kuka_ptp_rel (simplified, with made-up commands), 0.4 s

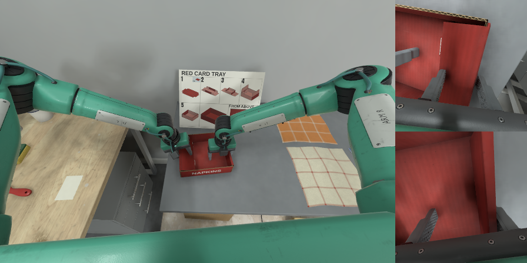R joints 90 30 -124 106 -101 59 -103, 504 -141 876, 0 -3 -100, 4 -100 3, 84. L joints 97 22 -127 106 -92 39 -96, 507 29 914, 1 -28 -96, -3 96 -28, 53. Torso joints 738. Base. Head -4 50. Camera 130 -6 1524, 63 -5 -77, -8 -100 0

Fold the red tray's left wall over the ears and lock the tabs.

R: PTP_REL {A1 0.01, A2 0.05, A3 0.00, A4 0.01, A5 0.03, A6 -0.01, A7 -0.06}
R: GRIP(84.9)
L: PTP_REL {A1 -0.76, A2 -0.74, A3 0.72, A4 -1.94, A5 5.23, A6 2.57, A7 -4.70}
L: GRIP(49.0)
